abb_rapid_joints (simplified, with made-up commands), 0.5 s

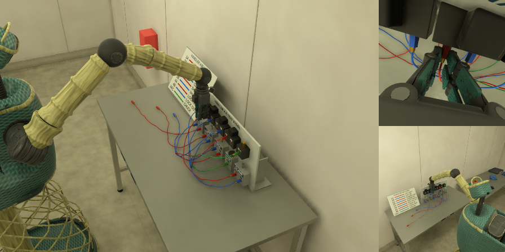R joints 132 1 -3 75 2 -58 4, 899 -261 207, -2 0 -100, -14 -99 0, 13. Torso joints 646. Base. Camera 4 -1569 1368, 42 67 -61, 85 -53 0
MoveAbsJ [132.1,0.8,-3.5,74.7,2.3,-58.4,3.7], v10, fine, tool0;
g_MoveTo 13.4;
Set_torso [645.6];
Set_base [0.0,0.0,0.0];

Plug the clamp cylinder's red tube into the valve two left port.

MoveAbsJ [131.3,0.9,-3.5,73.1,2.2,-58.8,3.7], v20, fine, tool0;
g_MoveTo 0.0;
Set_base [0.1,0.0,0.0];
